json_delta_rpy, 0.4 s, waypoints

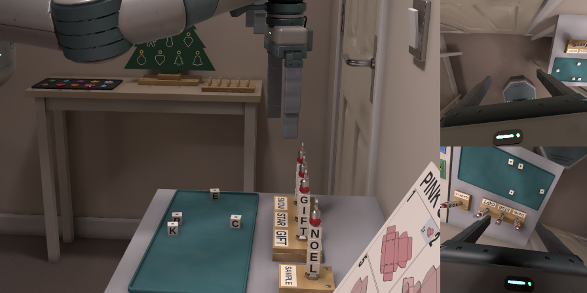R 685 -399 191, 0 0 -100, -2 100 0, 128. L 691 -4 314, 0 0 -100, 0 -100 0, 128. Camera 485 -1440 468, 8 95 -29, 100 -9 0

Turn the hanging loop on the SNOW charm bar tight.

{"right": {"position": {"x": -16.2, "y": -8.6, "z": 5.9}, "rotation": {"roll": 0.1, "pitch": 0.0, "yaw": 38.5}}, "left": {"position": {"x": 0.1, "y": 0.2, "z": 0.0}, "rotation": {"roll": -0.1, "pitch": -0.1, "yaw": 0.0}}}
